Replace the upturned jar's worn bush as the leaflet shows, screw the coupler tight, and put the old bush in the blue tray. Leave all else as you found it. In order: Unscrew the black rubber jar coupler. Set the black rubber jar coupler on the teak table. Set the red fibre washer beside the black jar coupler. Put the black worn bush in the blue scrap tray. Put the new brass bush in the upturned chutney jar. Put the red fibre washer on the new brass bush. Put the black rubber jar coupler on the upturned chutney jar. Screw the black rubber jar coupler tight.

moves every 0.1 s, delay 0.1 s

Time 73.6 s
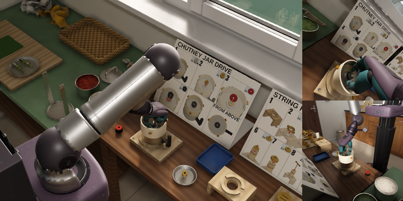C545 R499802518500600500572500569019t515523624i515571625m506543574r490540566l478539560e504675457

hold
Rt500504500i500496500
hold
Rt500504500i500496500
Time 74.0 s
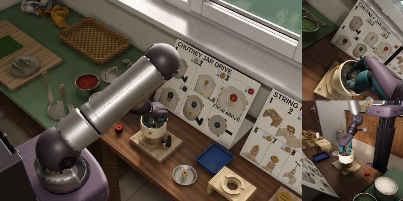C545 R499802518500600500572500569016t515525624i515570625m506543574r490540566l478539560e504675457

Rt500504500i500496500
Ri500496500
Rt500503500i500496500
Rt500504500i500495500
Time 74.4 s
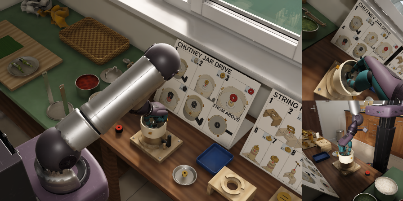C545 R499802518500600500572500569010t515529624i515565625m506543574r490540566l478539560e504675457

Rt500499500i500495500
Rt500502499i500497499
Rt501508498i501493498m500500498r500500498l500501498
Rt502515496i502489496m500500497r500500497l501500497
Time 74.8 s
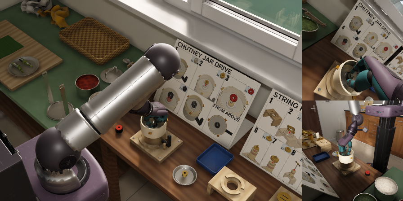C545 R499802518500600500572500569009t515529624i515563625m506543574r490540566l478539560e504675457

Rt502515496i502488496m500500497r500500497l501501497
R500495499t502515496i502487496m500500497r500500497l501501497
R500488499m500500497r500500497e499492495
R500479499m500500497r500500497l500500498
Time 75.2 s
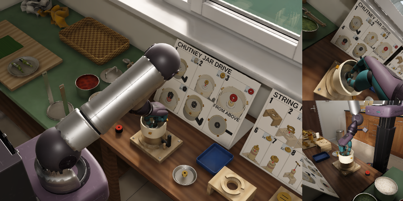C545 R499802518500600500572500569007t515531624i516562625m506543570r490540562l479540556e504675457

R500470499t501511497i501489497m500500497r500500497l500500498
R505464497500501500500t501507498i501493498m500500497l500500498
R515461493500502500500t501505499i501494499m500500497r500501498l500501498
R531467485500505500500m500501498
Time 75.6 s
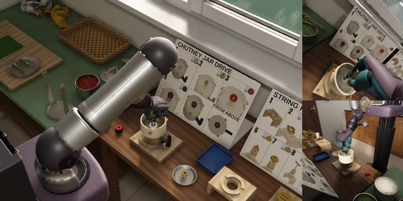C545 R500793518500600500573500569007t515531624i515563625m506544566r490540559l479540553e501668455

R549478478500507500500i501494498r499502499e502479471
R563489472500509500500t500506498
R571496469500510500500
R573498467500510500500
